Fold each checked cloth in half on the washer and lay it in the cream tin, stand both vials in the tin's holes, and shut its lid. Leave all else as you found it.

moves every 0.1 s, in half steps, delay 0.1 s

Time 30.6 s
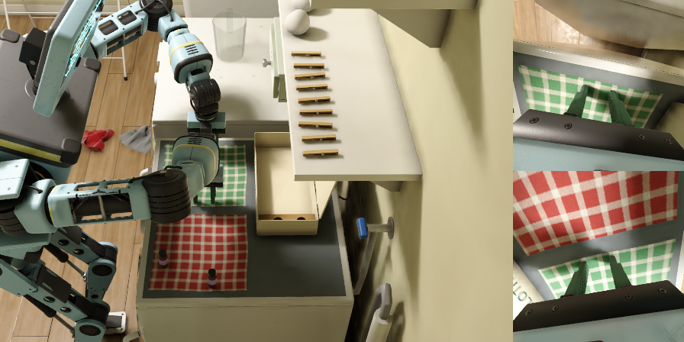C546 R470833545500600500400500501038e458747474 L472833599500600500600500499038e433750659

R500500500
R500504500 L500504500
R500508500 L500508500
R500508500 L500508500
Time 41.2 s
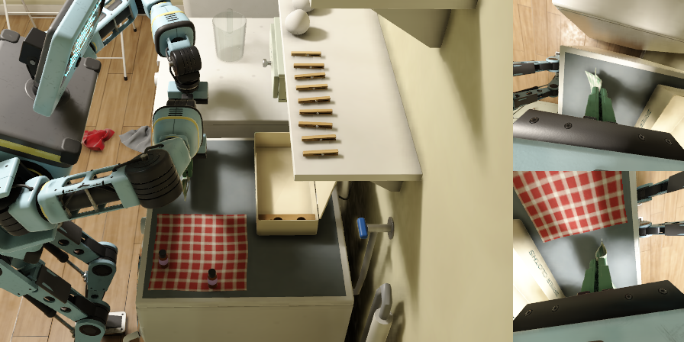C546 R460804545501600500400501499003e453729470 L460803599501600500600499501002e423739665

R540508499 L538508500
R550540502 L551538500
R552556501 L552556501
R552564501 L551564500
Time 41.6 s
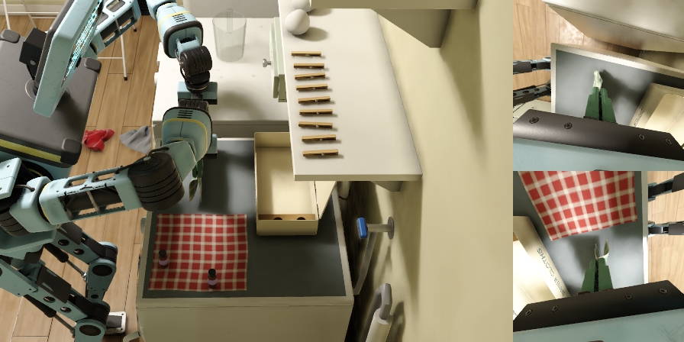C546 R468808545500600500400500499003e454731470 L468807599499600500600501501002e426739663

R552562501 L551564500e528522478
R551564500 L552564501e529522476
R551564500 L551562500e529526476
R548558501 L546558501e527526475
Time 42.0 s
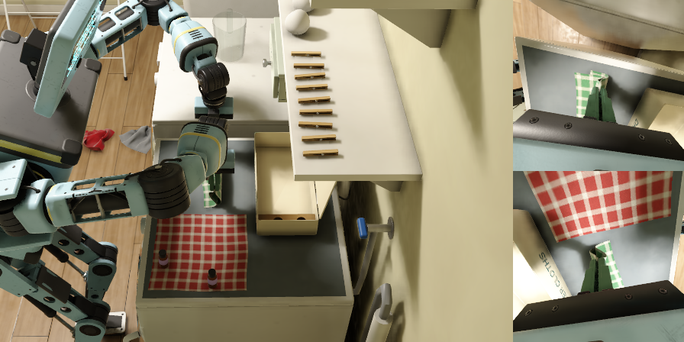C546 R480822545500600500400500499003e457742474 L479821599500600500600500501002e433744658

R542552501 L542554501
R532544500 L532544500
R522534499500500500512 L523532499500498500513
R513518500 L513518500
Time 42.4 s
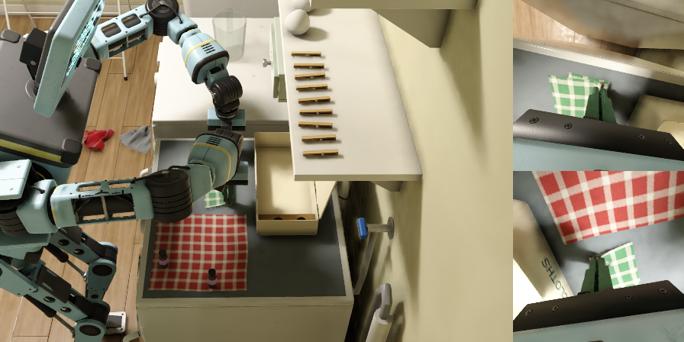C546 R488832545500600500400500499003e458750477 L487831599500600500600500501004e438750653

R506508500501500498527 L504510499500500500518
R504498501 L502500501
R503490499500500500500 L502490501
R504472499 L506472500
